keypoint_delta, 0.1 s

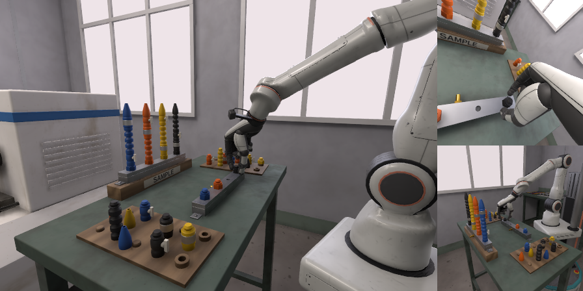R 67 235 755, 1 100 0, -45 0 89, 22, tips 21 36 176, 22 97 178, 9 62 106, -14 57 93, -31 55 84. Base. Camera 1108, 0 20 98, 100 -1 0

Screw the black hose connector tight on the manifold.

R500500500498500504502500496t500503500i499495500m500500500r500500500l500500500 B500500500
